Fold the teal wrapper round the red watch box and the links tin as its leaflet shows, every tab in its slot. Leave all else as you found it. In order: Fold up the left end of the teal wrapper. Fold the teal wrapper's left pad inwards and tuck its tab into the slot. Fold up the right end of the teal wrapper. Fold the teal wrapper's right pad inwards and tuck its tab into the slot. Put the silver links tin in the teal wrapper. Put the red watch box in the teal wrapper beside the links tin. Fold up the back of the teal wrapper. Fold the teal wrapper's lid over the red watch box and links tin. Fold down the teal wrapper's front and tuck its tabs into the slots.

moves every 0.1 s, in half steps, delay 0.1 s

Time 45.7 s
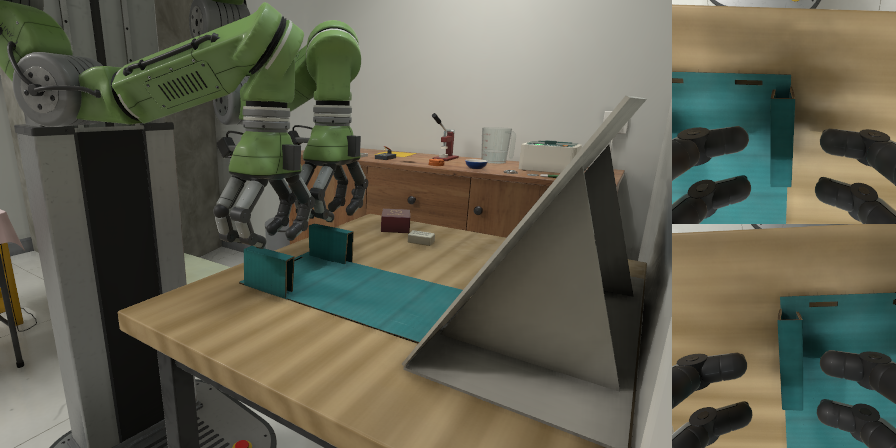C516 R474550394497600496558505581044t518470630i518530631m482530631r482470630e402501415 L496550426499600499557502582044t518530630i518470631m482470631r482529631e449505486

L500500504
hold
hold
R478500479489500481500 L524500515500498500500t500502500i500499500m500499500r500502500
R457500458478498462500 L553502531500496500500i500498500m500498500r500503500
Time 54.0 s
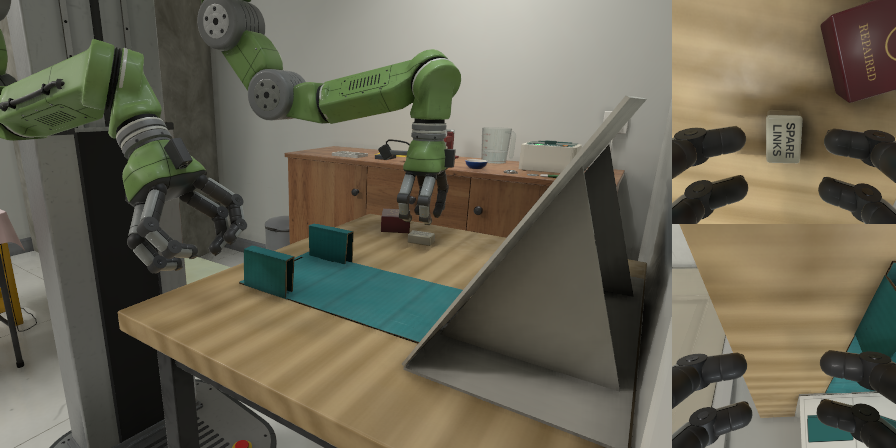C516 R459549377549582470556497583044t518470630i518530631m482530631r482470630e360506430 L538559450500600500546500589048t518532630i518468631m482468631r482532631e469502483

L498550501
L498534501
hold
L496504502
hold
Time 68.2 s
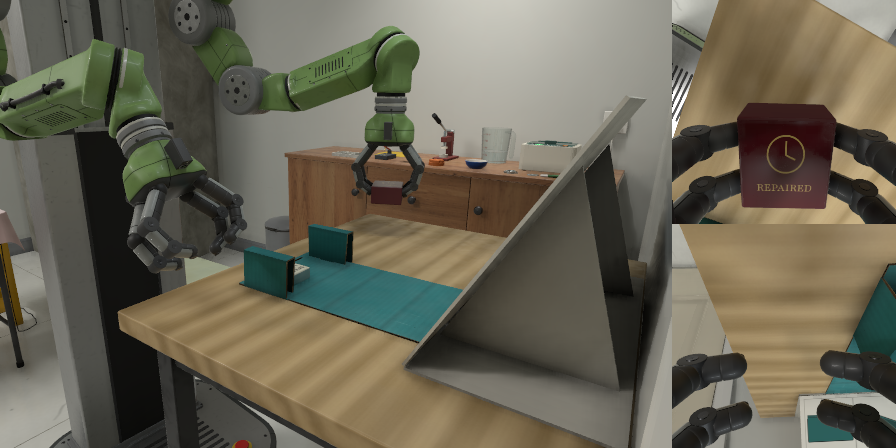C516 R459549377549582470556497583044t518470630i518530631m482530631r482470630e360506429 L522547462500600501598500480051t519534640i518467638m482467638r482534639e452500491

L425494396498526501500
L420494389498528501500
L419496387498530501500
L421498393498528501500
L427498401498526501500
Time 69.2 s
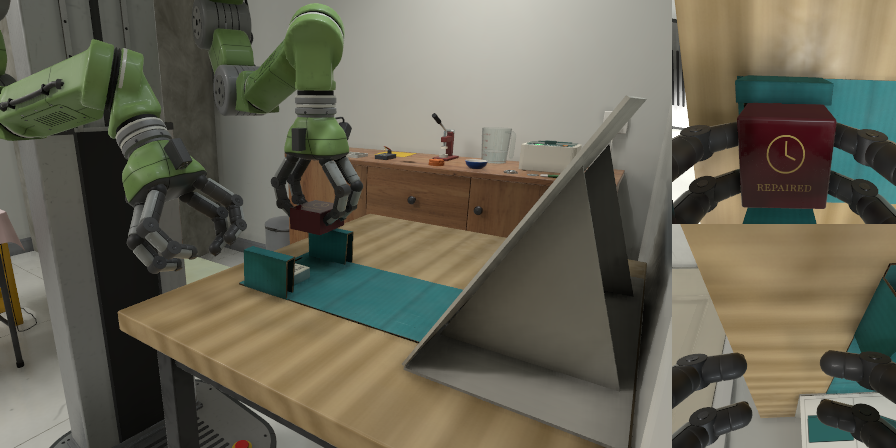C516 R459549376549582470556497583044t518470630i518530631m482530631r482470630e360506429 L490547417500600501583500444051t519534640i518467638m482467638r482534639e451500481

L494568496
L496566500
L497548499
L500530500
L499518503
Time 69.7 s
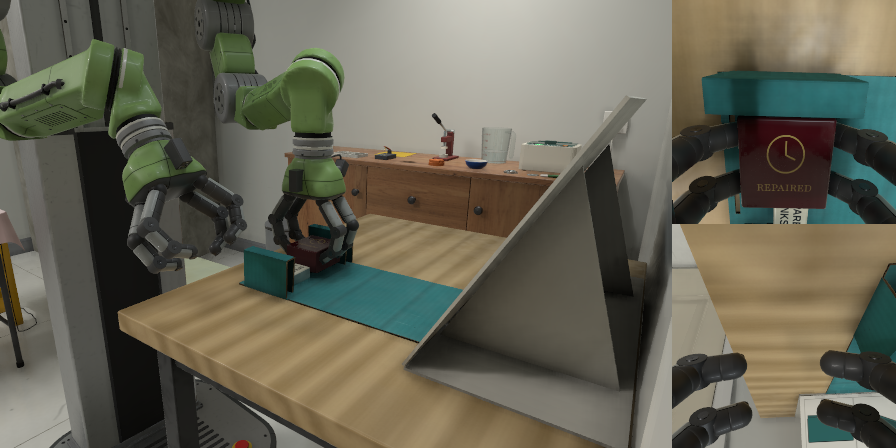C516 R459549376549582470556497583044t518470630i518530631m482530631r482470630e360506429 L489562415500600500583500444051t519534640i518467638m482467638r482534639e450504482

hold
hold
hold
Lt500478493i500530489m500530489r500468488
R500498500 L499502503t500492498i500511498m500511498r500488498
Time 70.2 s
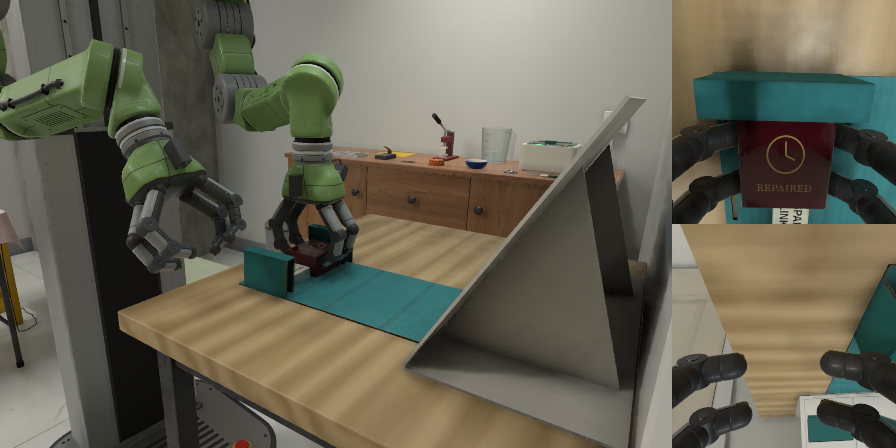C516 R459549376549582470556497583044t518470630i518530631m482530631r482470630e360506430 L489563415500600500583500444051t519534640i518467638m482467638r482534639e450504482

R499498498 L499500503t500501501i500500501m500500501r500500501
L499500503t500501502i500499502m500499502r500501502
R500500500 L499500503i500499504m500499504r500501504
R500500500500498500500 L499500503t500502504i500499505m500499505r500501505
R500500500 L499494503t500505506i500495507m500495507r500505506
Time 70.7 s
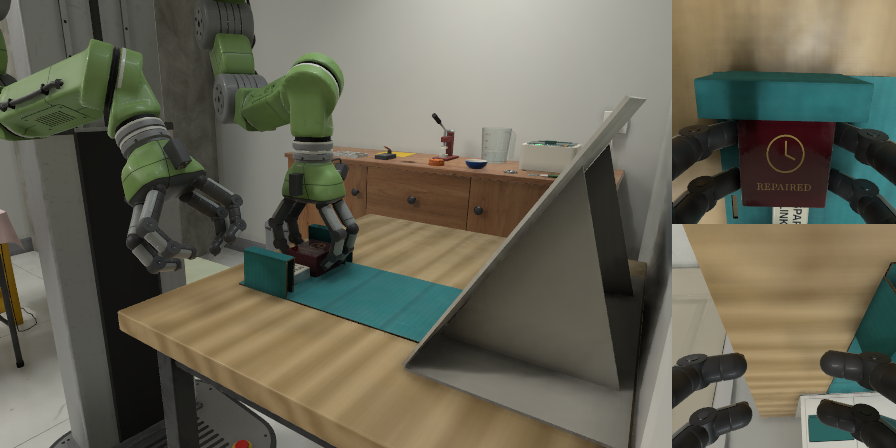C516 R459549376549582470556497583044t518470630i518530631m482530631r482470630e360506430 L489563415500600500583500444057t519537642i518464641m482464641r482537642e450504482

L499482503t500509505i500491505m500491505r500508504
R500498500 L499454503t500508502
L499432503i500495500m500495500r500504500
L498430501t500502499m500497500
R500500504 L501446502502498499500i500498500r500502500
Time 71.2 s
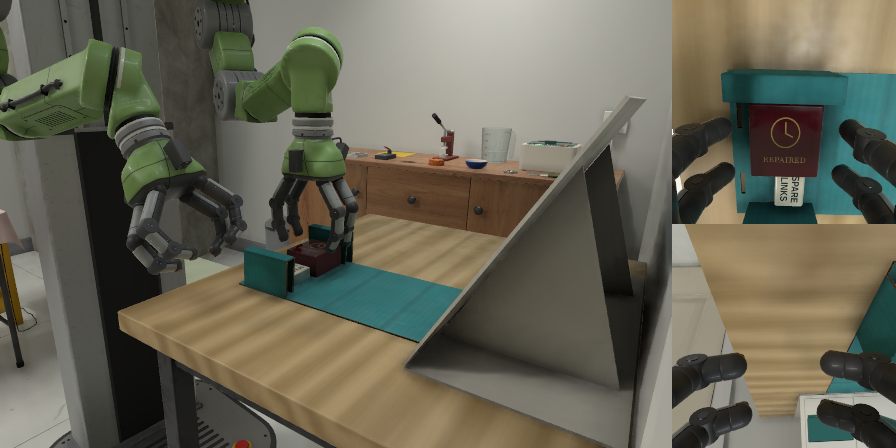C516 R459549376549582470555497583044t518470630i518530631m482530631r482470630e360506429 L489552416500600499583500444076t519547648i518455647m482455647r482545647e450503482

R508500514 L518470501502488499500r500501500
R520502530 L538492502501474502500i500499500
R541504563 L565504504501454502500
R559506587 L588508506500436500500
R557508582 L607510509499422498500
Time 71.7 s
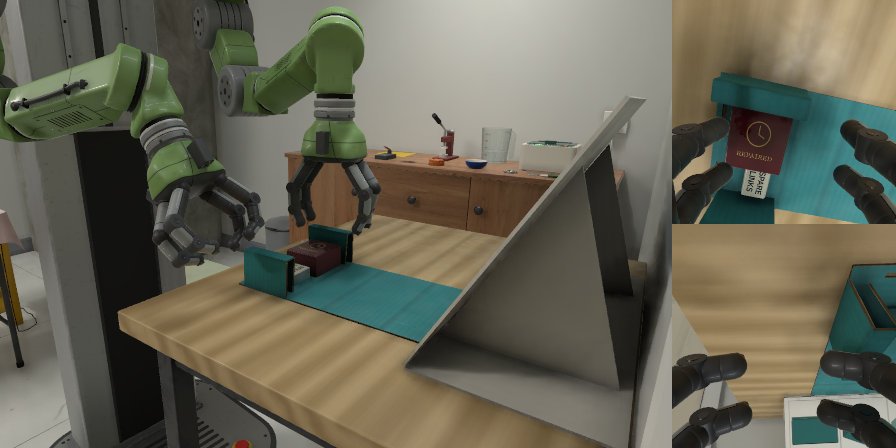C516 R467550387549582470555497583044t518470630i518530631m482530631r482470630e362507425 L502548416499600500596501472078t519547647i518453647m482454647r482546647e457500476

R540514559 L620510509499414498500
R518528531 L628510511499408498500
R505540511 L630510512501406497500
R499544503 L625510510501408497500
R496542502 L618508508499414498500
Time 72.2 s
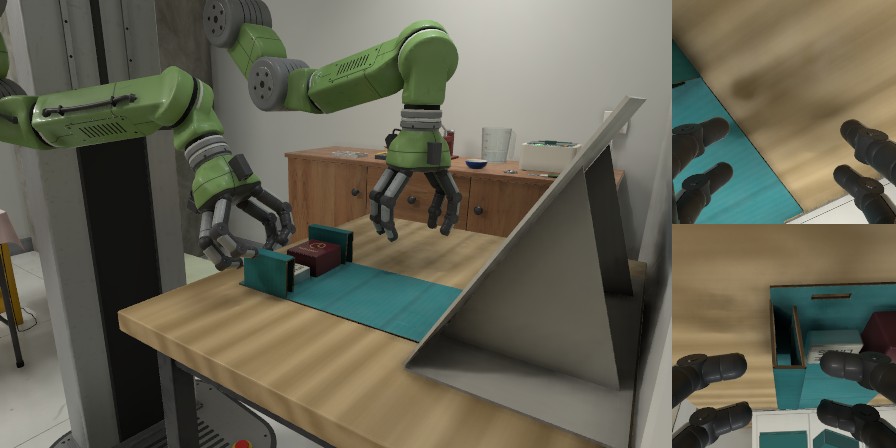C516 R473557395549582470555497583044t518470630i518530631m482530631r482470630e365508422 L532551419499600501590501544078t519547647i518453647m482454647r482546647e471497469

R496526502 L602508507499426498500
L579508506499442498500
L544504504500466496500
R498498501 L514498502
hold
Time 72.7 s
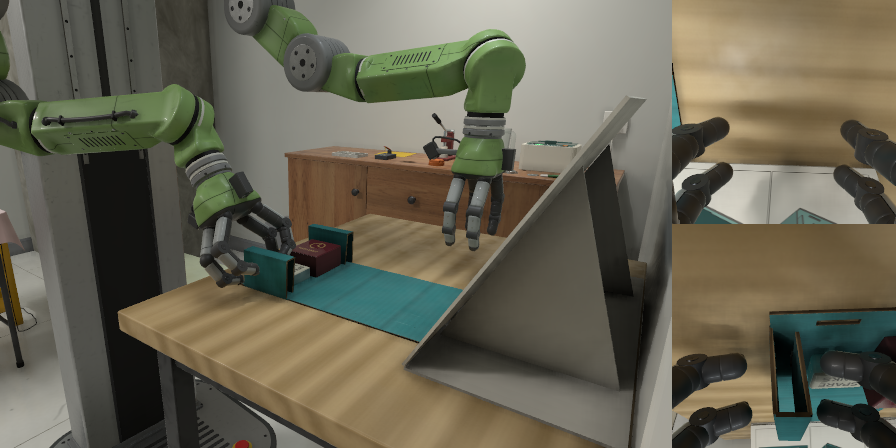C516 R473562395549582470555497583044t518470630i518530631m482530631r482470630e365508422 L552554420499600501556500583078t519547647i518453647m482454647r482546647e489488463

hold
hold
hold
L499500498
L499500498
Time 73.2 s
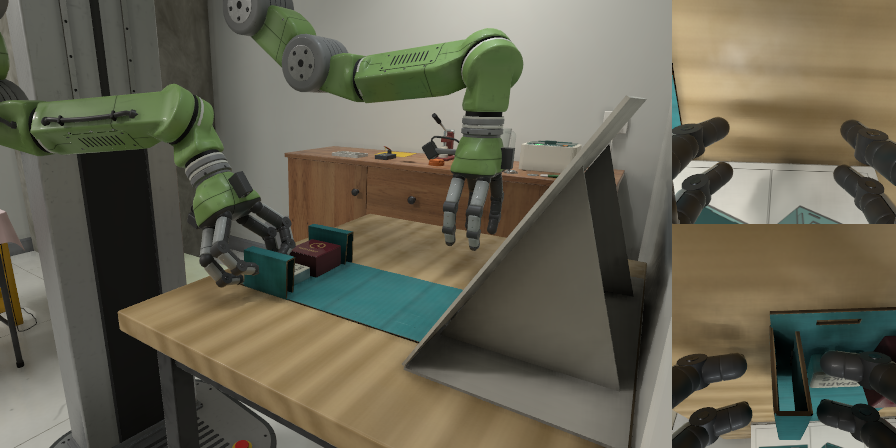C516 R473562395549582470555497583044t518470630i518530631m482530631r482470630e365508422 L552554420500600500556500583078t519547647i518453647m482454647r482546647e488489463

hold
hold
Rt500504500i500497500m500497500r500502500 L498506501t499497500i500502500m500502500r500498500
R498500501t500509500i500492500m500491500r500508500 L501514497t499492494i500508493m500508493r500492493
Rt500512500i500488500m500488500r500512500 L503520497t500489488i500512487m500511487r500489487
Rt500510500i500488500m500488500r500512500 L503522497t500489486i500511485m500511485r500489485
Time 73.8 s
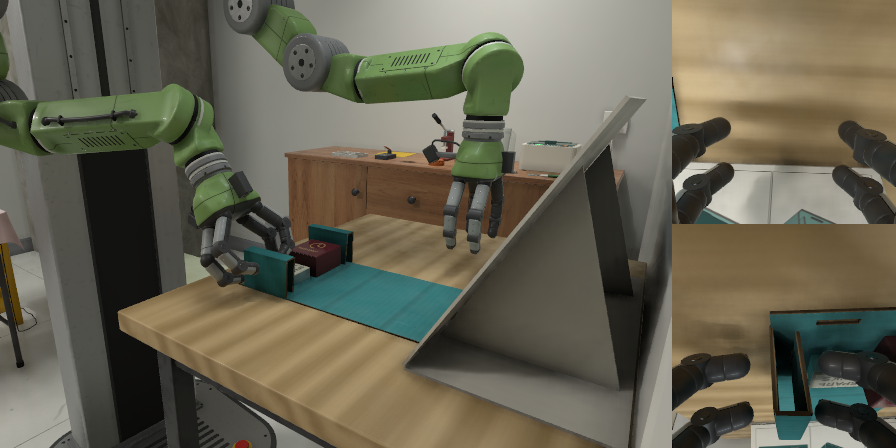C516 R473562395549582470555497583038t518474630i518528631m482527631r482473630e365508422 L553555419500600500557500582071t518544646i518457646m482457646r482543646e489488463

R498500501500498500500t500507500i500488500m500490500r500511500 L503524497t500491494i500504500m500504500r500496500
Rt500505500i500495500m500500499r500505500 L503524497t500489499i500515498m500515498r500485498
R497500499t500502500i500500499 L503520497498498501500t500503502i500501496m500501496r500499496
Rt500501497i500489493m500487493r500511494 L501518497t500504498
Rt500508492i500477484m500475485r500522485 L501516497499500498500t500501495i500498495m500498495r500502495
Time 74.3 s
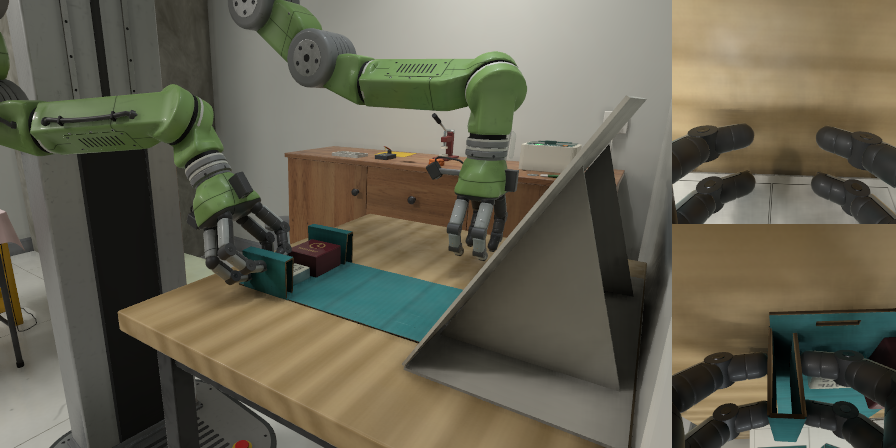C516 R473562395549582471554497584016t518485631i518517631m482518631r482484631e365508422 L554562418500600500556500583039t518528636i518474634m482474634r482526635e491486461

Rt500514489i500470478m500470479r500528479 L499516498t500500497i500497499m500497499r500503499
R498498501499500498500t500514490i500474481m500472481r500528479 L498512496
R496498502498500496500m500473481 L498510496t500501499
R495496504495500494500 L498510496
R494494505491502489500r500529478 L498508496
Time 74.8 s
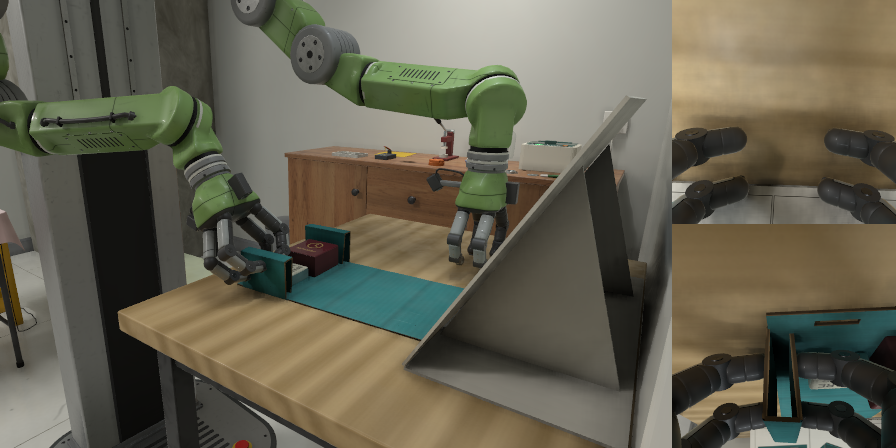C516 R473562395550581470554497584013t518484629i518513629m482514629r482485630e364508422 L554566417500600500556500583048t518532632i518469630m482469630r482531631e492485460

R494494505489502485500 L497508497
R491494504487502482500 L497506497
R491494504487500482500 L495504498
R492494506487500482500
R492496506491502484500 L497500499
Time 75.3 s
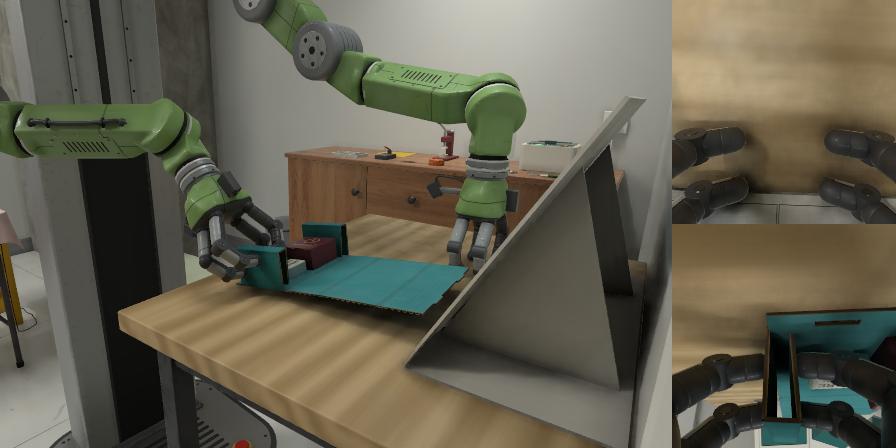C516 R472561396560571462555498583013t518484629i518513629m482514629r482485630e357508421 L554568416500600500556500583048t518532631i518469630m482468630r482532631e493484459

R494498505492500488500t500513491i500475483
R496498502494500492500
hold
R498500501
hold
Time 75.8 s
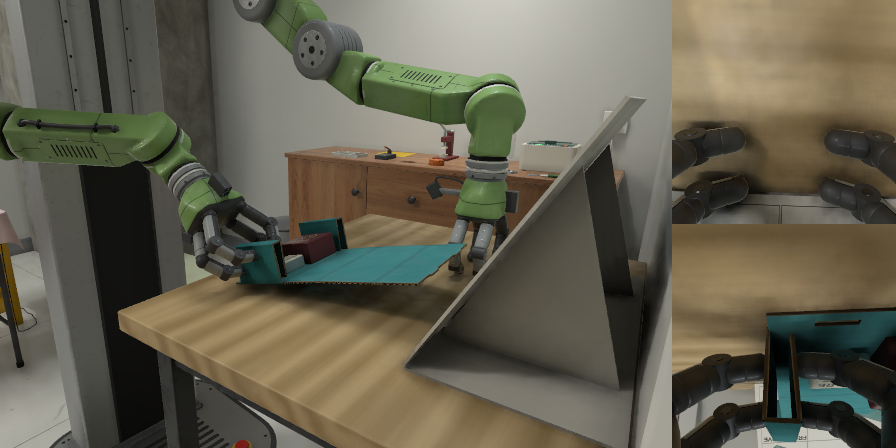C516 R471560397565563458555498583013t518484628i518513629m482514629r482485630e354507420 L554569416500600500556500583048t518532631i518469630m482468630r482532631e493484459

hold
hold
L497498503
L497496503
hold
hold
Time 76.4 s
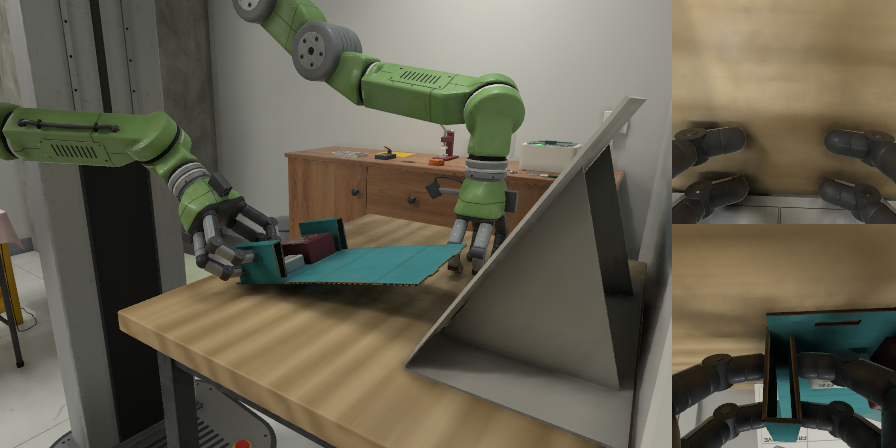C516 R471560397565563458555498583013t518484629i518513629m482514629r482485630e354507420 L554569416500600500556500583048t518532631i518469630m482468630r482532631e493484459

hold
L491498491
L484498479
L480498476
L482496480
Rt500512492i500475484r500529477 L482490490
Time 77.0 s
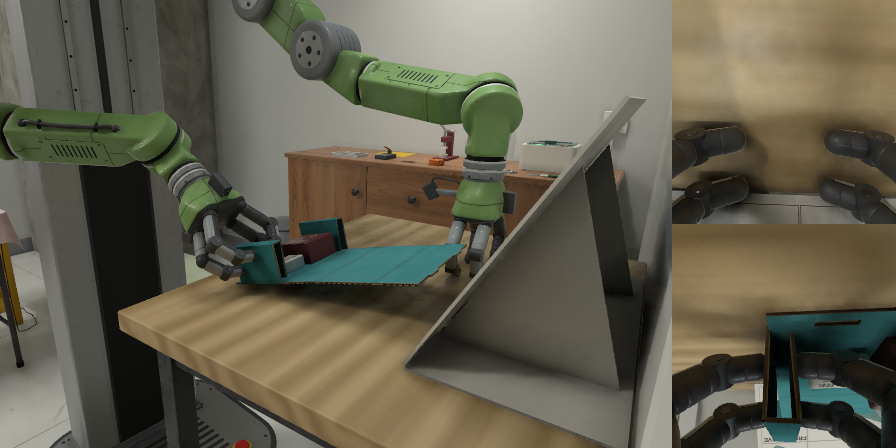C516 R471560397565563458555498583013t518484628i518513629m482514629r482485630e354507420 L552569413500600500556500583048t518532631i518469630m482468630r482532631e492484457

R500500500500500500500 L482482499
R501502497502502505500 L477476508
R506504495506502508500 L473476512
R510506493510502513500 L463482519i500499500
R512506492512502517500 L456486524
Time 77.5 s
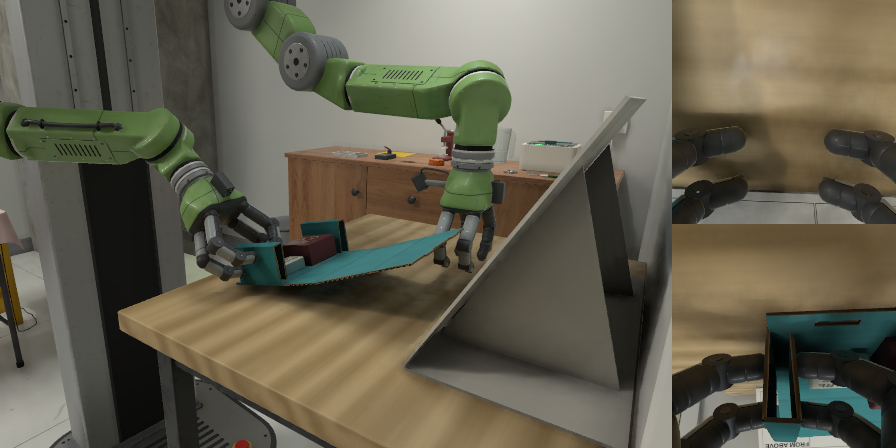C516 R471560396563566459556498583013t518484628i518513629m482514629r482484630e355507421 L546564412501600500556500583048t518532631i518469630m482468630r482532631e486489460

R514506492512502517500 L454488525
R512506492512502517500 L456488524
R511506495512500517500 L458490523
R509506496511500515500 L462490522
L463490519i500498500
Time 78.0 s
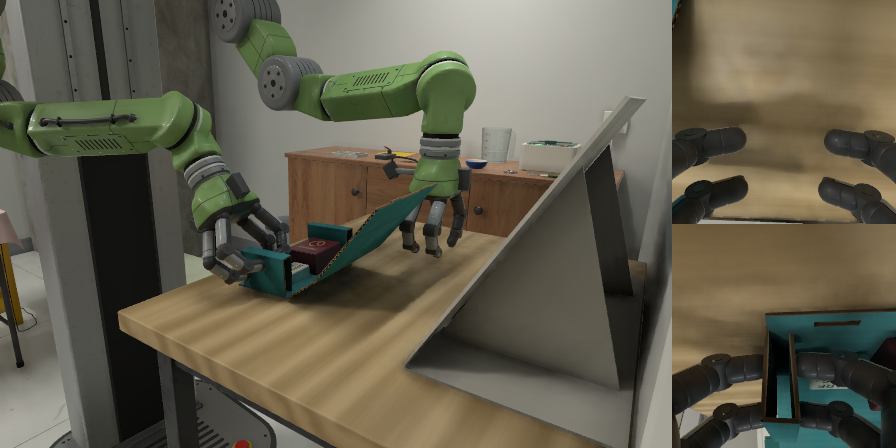C516 R473562395551579467558497582013t518484628i518513629m482514629r482484630e364509422 L536561419500600500556500583048t518532631i518469630m482468630r482532631e476497468

L464490518
L465490520i500498501
Ri500477485m500474481 L465488520
L466482517
L468476517
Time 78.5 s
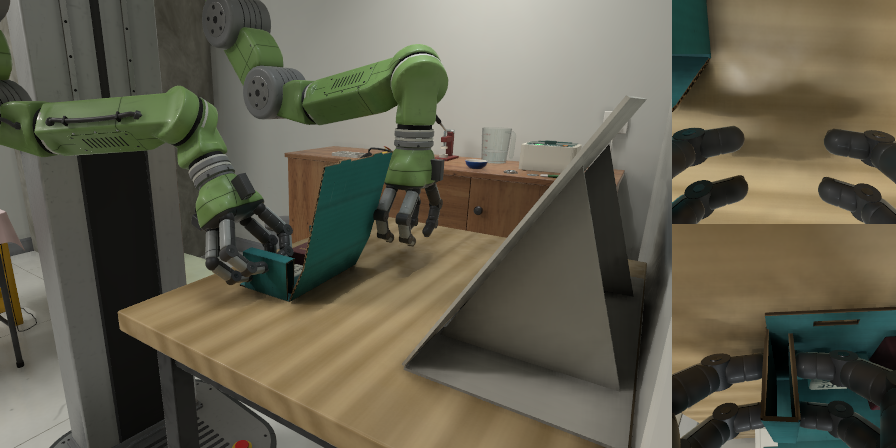C516 R474562394549582469558497582013t518484629i518513629m482514629r482484630e367509422 L527558424500600500556500583049t518532631i518467631m482468630r482532631e468501473

L469466514
L469456514i500500499
L466454513
L466458513
L470464511
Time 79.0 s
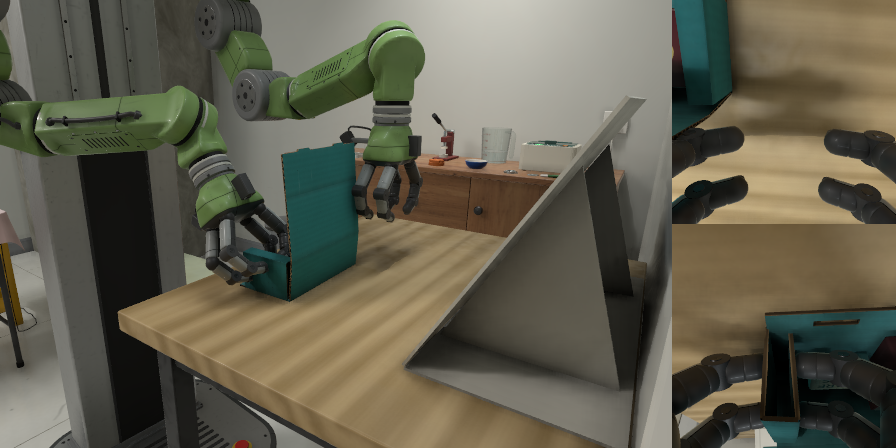C516 R474562394549582469557497582013t518484629i518513629m482514629r482484630e367509422 L518549427501600500556500583049t518532631i518468631m482468630r482532631e462502478

Rt500512493i500477486r500528476 L475470509
L485484505i500501500
L492494501
hold
L498500501
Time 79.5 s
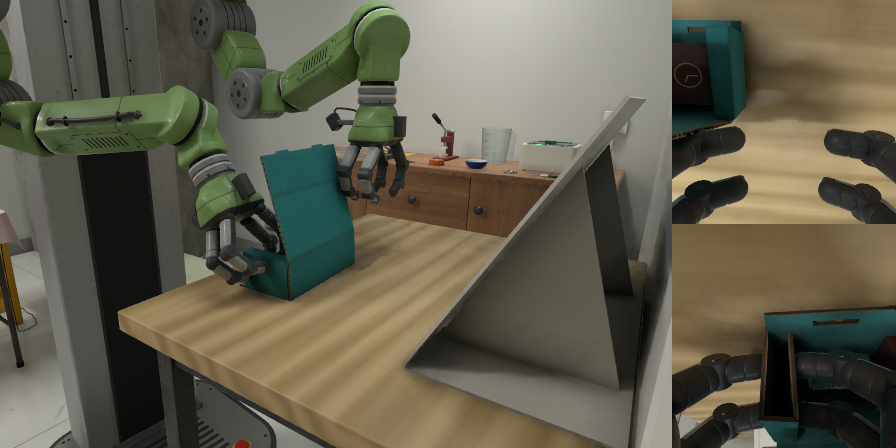C516 R474562394549582469557497582013t518484629i518513629m482514629r482484630e367509422 L513543429500600500556500583048t518532631i518468630m482468630r482532631e459501480

R500502500500502500500t500510495i500482490m500479486r500524482 L499498498t500502503i500496504m500497504r500503504
R499506498497500497500t500503498i500493497m500492496r500510495 L500482489500500500500t500505508i500489513m500491511r500509511
R497510499490498493500t500499500i500500501m500500501r500500501 L501464478500498500500t500509514i500485517m500490514r500510514
R495512498488498488500t500498500i500501500m500501500r500499500 L496462467i500486514m500493510r500507510
R493514499486498484500t500498500i500502500m500502500r500498500 L489468457
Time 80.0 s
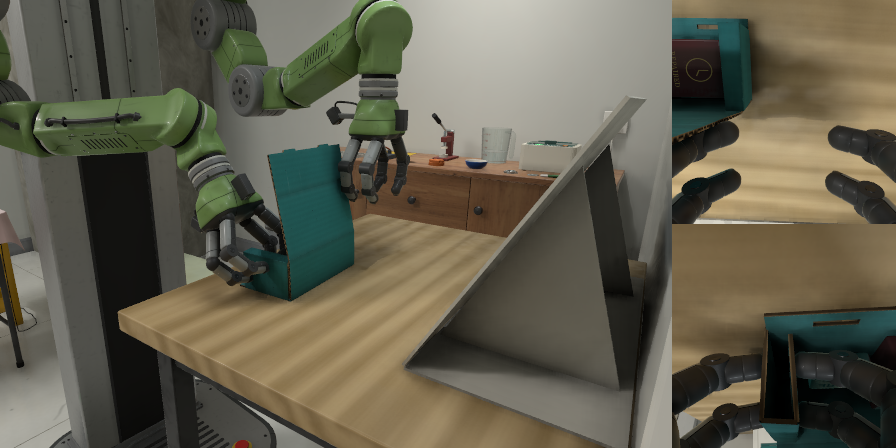C516 R474563394552579466556499583015t519483629i518513630m482514630r482483631e364509422 L514538426500600500555500584068t518540642i518456645m482458643r482542643e461499476

R494512501484498479500t500499500 L477478444t500502501i500500501e509482472
R495506502481500473500 L465486437t500500499i500505497e501480469
R493504503481500473500e479498498 L456492432t500501500e498488466
R491506504486498478500t500501500e477496493 L454494433i500503497
R493506503492498486500e487498495 L463496447
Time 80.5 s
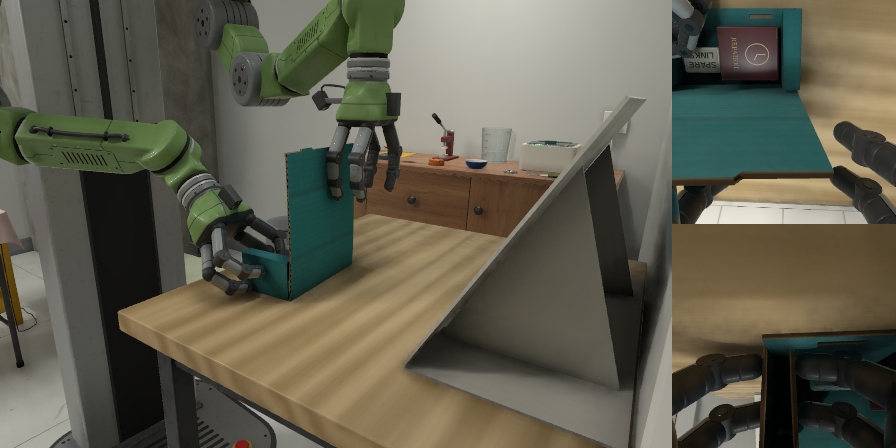C516 R474564394564563457556500583017t519481629i518514628m482516629r482482630e358508421 L507534412500600501555499584070t518542645i518456647m482457645r482543645e462495469

Ri500501502e497500497 L468498468
L464502494
R496506502498500501500 L457502513
Ri500501503 L457506521
L460510524e478508530
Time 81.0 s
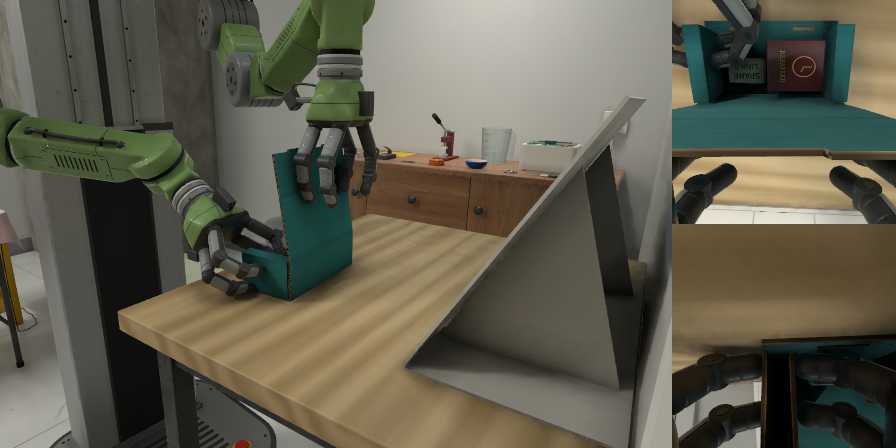C516 R473564394569557455555499584016t519482629i518514628m482516629r482482630e356508420 L498534405500600500555500584069t518543646i518458645m482457645r482543645e459496467

Ri500502503r500501500 L468514521e481508526
R496508500 L472516517i500498500e484510523
L478522514e488512518
Ri500503503 L483524512e490510516
L489524509
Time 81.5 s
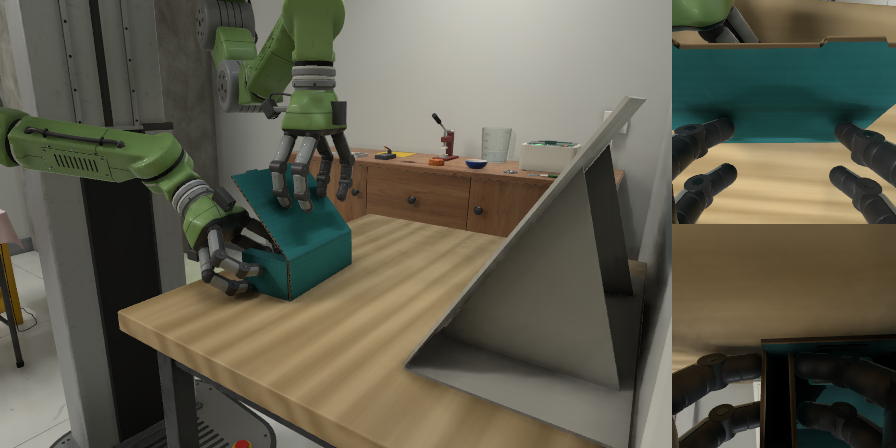C516 R473564394569557455555499584016t519481629i518514629m482516629r482482631e356507420 L489538410500600500555500584069t518543646i518458645m482457645r482543645e454499474

L492522506
L496514502
Ri500503504r500502499 Li500499501
Ri500504504
hold
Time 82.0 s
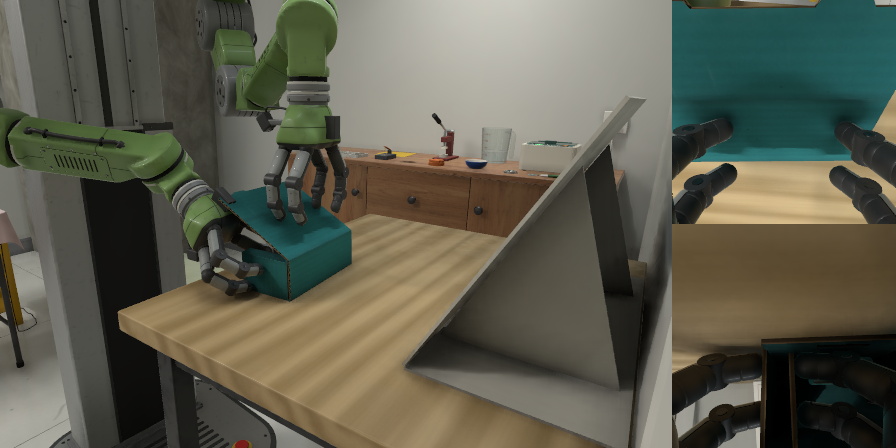C516 R473564394569557455555499584016t519482629i518514629m482516629r482482631e356508420 L488542411500600500555500583070t518543646i518457645m482457645r482543645e453500476

Rt500498500i500507504m500502500r500499499
R498504501497500499500t500492501i500517504m500509501r500492500 L501502502
R496498502t500486502i500526503m500515501r500484499
R495494502t500485506i500536509m500519508r500481508 L502502499
R492492506t500487511i500541513m500519514r500481515 L502502499
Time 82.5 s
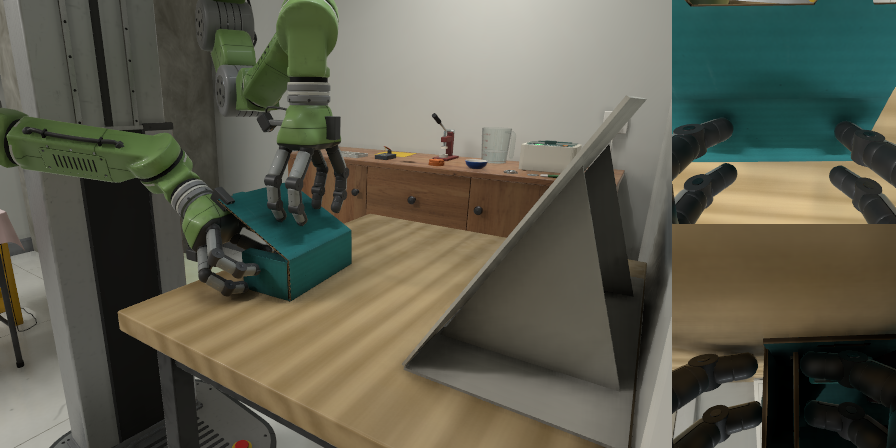C516 R473563394569557455555500584032t519474630i518522630m482523630r482475630e355507420 L488543411500600500555500584070t518543646i518457645m482457645r482543645e453501476

R482492513503500507500t500490513i500533512m500513513r500488514 L502502499
R467496524508500514500t500494509i500521508r500495507 L503504501
R455498531512500523500i500508504m500502503 L504504500
R447494537517500528500i500498502 L504504498i500501500
R444488541518500531500i500491502 L502504499i500501500
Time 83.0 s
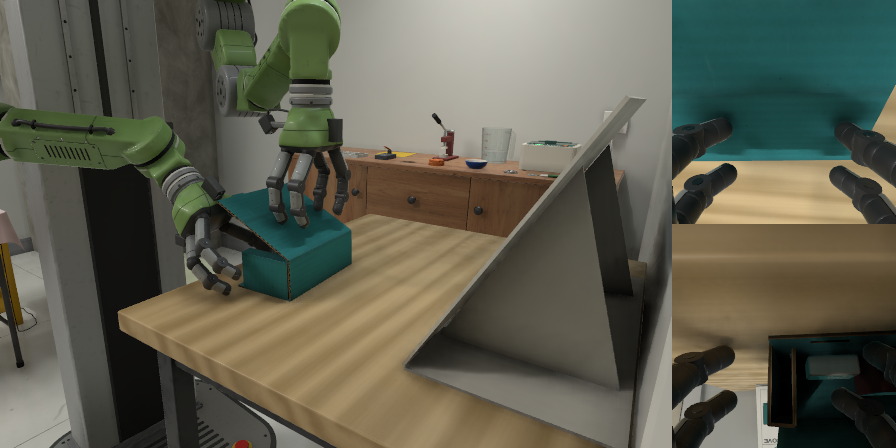C516 R466561399564565459555499584089t519459645i518564645m482543645r482456645e351506419 L489543410500600500555500584071t518543646i518456646m482457645r482543645e453501475

R447480543521500532500t500499500i500485500 L502504499
R453474543523502531500i500484499 L502506499
R461468540522504530500t500499500 L502508499i500501500
R473458538522508525500i500494499 L504512500
R482452539523514522500 L504514500
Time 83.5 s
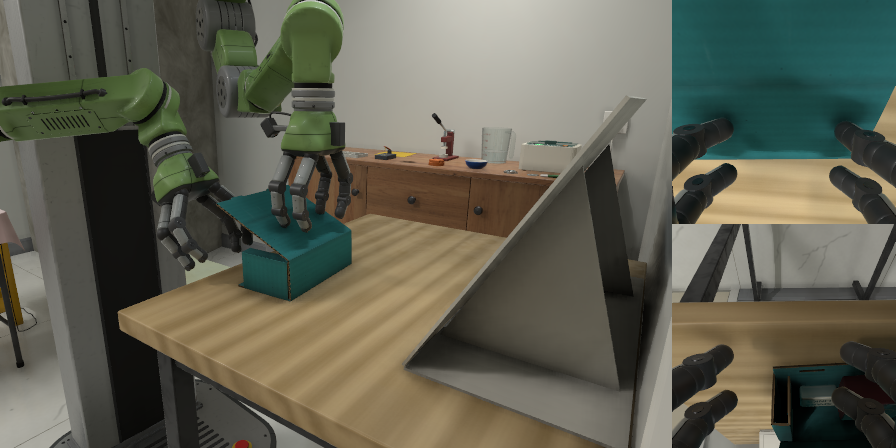C516 R453557409543586472557499583072t519457645i518546646m482543646r482457645e350504418 L489545410500600500555500584070t518543646i518457645m482457645r482543645e454501475

R495448542521520521500i500498500 L502516499
R503446547517522523500i500499500e577510505 L504516498
R511450548513520520500e582508507 L504514498
R515458544509518516500e574504508 L503512501
R510474528 L501508502
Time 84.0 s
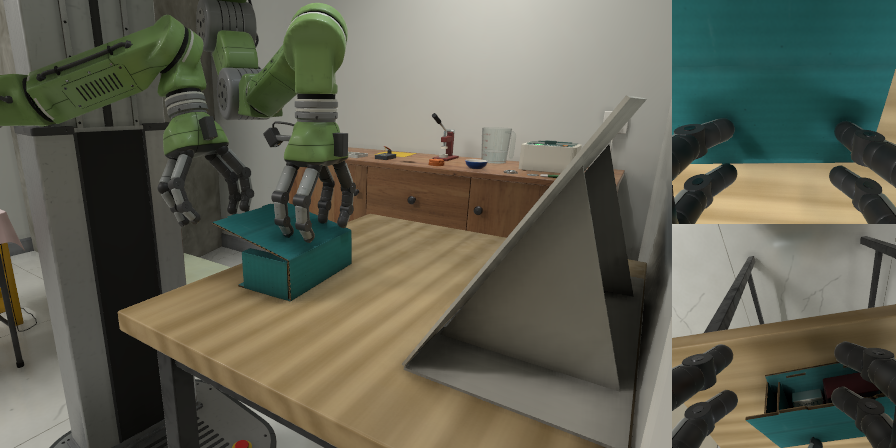C516 R451545420522596481569498572070t519457645i518543646m482543646r482457645e364505419 L491548409500600500555500583069t518543646i518457645m482457645r482543645e454502474

R503490512502504505500
Li500500501
hold
hold
hold
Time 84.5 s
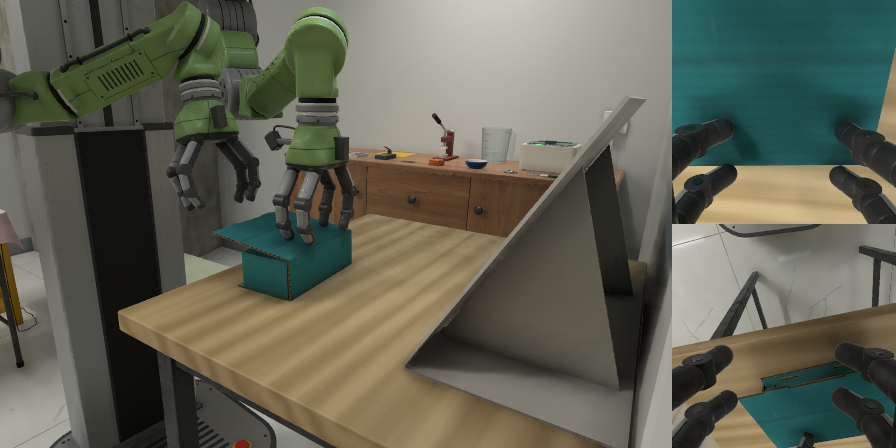C516 R452542423517597483573500569070t519457645i518543646m482543646r482457645e370505419 L491549409500600500555500583069t518543646i518458645m482457645r482543645e454502475

R503504483497498499500 Li500499500
R506512469497496497500
R507520466498496496500
R508524474499496498500
R508530483
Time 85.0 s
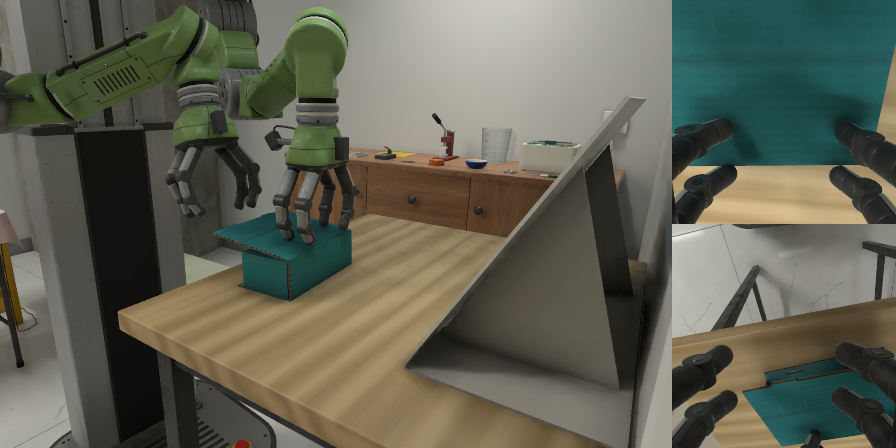C516 R453544418518597482571500570070t519457645i518543646m482543646r482457645e368506420 L491549409500600500555500583070t518543646i518457645m482457645r482543645e454502475

R506536493
R504534498
R503530501
R500524500 L503498497501498502500
R500520500 L506498493502496505500
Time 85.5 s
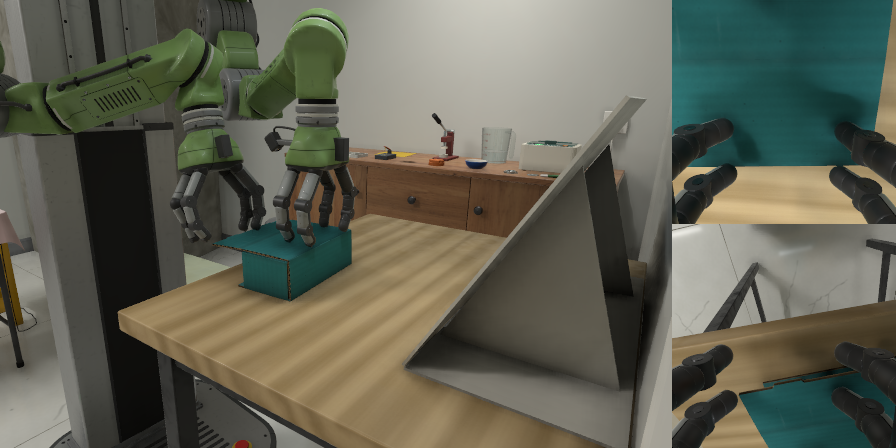C516 R455552416519597482571500571070t519457645i518543646m482543646r482457645e368507420 L491549409500600500555500583070t518543646i518457645m482457645r482543645e454502475

R499516498 L509498491505496506500
R500512500 L511498491507496510500
R498510501501500502500 L509500491509496516500
R500510500502500504500 L506502495513498520500
R499510498502500505500 L505504498516500526500
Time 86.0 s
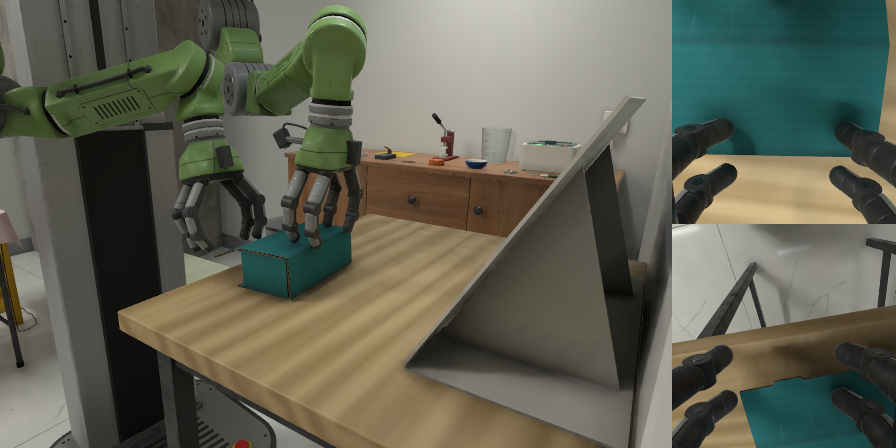C516 R455556416519597482570499571070t519457645i518543646m482543645r482457645e368507420 L493549407491599505552500585070t518543646i518457645m482457645r482543645e459499468

R500510500502500505500 L505506498517500528500
R500512500504500505500m500499500 L504504498512500523500
R498514501505500506500 L502502499509500516500
R497520499506500508500 L497500503506500508500
R498524501506500508500 L492500506502500504500
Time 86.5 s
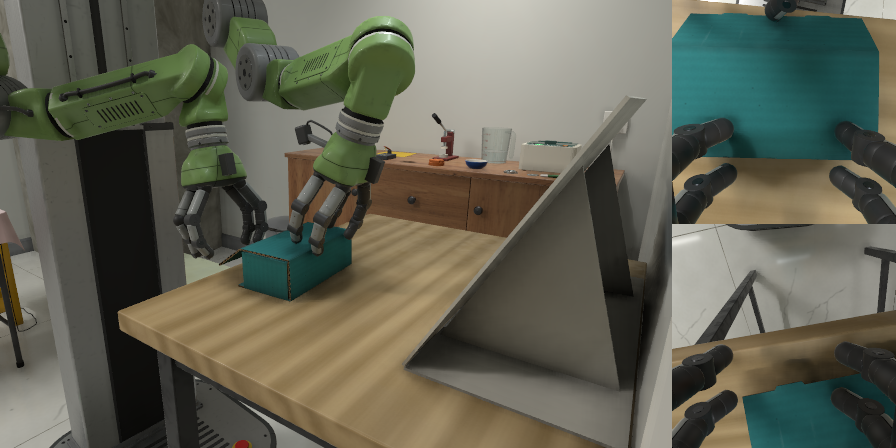C516 R456558415516598486570499571070t519457645i518543646m482543645r482457645e369508421 L494551406471594518552500585070t518543646i518457645m482457645r482543645e468492459

R500526500506500508500
R500522500507500510500m500501501
R500516500506500508500
R504510498504500505500
R506506495m500502500
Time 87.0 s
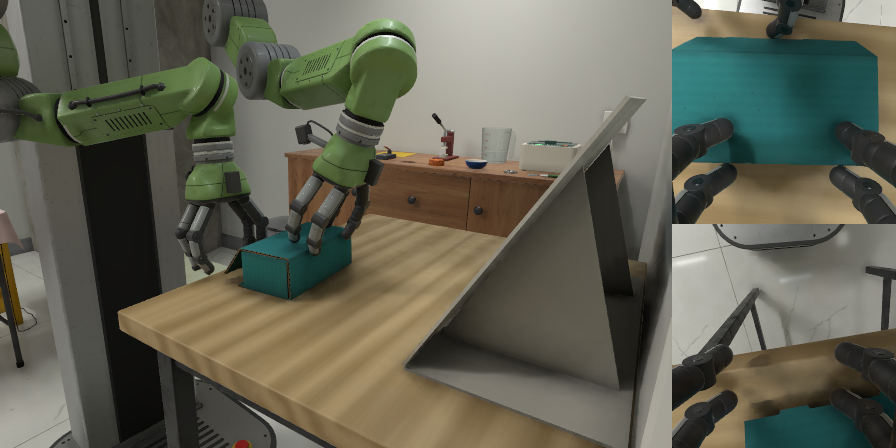C516 R455564415509599492570500571070t519457645i518543646m482542645r482457645e373508421 L493551407470594518552500585070t518543646i518457645m482457645r482543645e468492459

R512500492 Lm500499500
R516498491
R519496489 L498500501501500502500r500501500
R520494487 L498500501
R521494488497502497500
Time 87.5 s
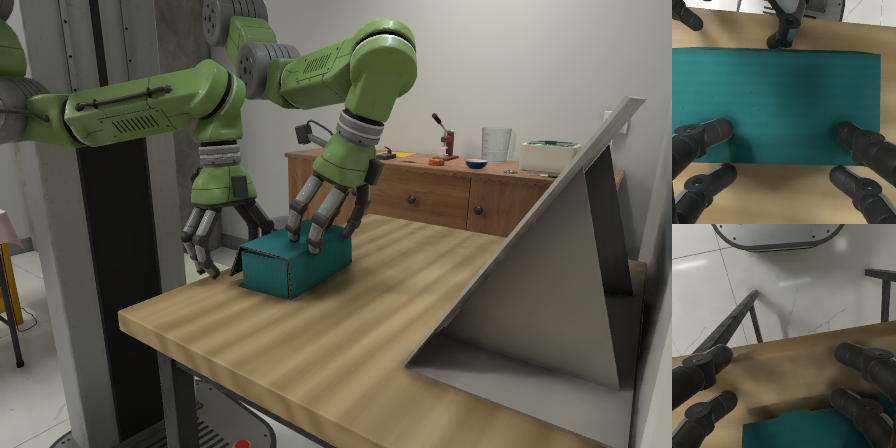C516 R458565414508599493570500572069t519457645i518543645m482542645r482457645e377508421 L493551407470594518552500585070t518543646i518457645m482457645r482543645e468492459

R516492493496500495500m500502500 L497500503
R509492496495500494500m500503500 Le500494500
R504496498 L495504504
R500502500497502497500 L497508503
R500504500 L497510503
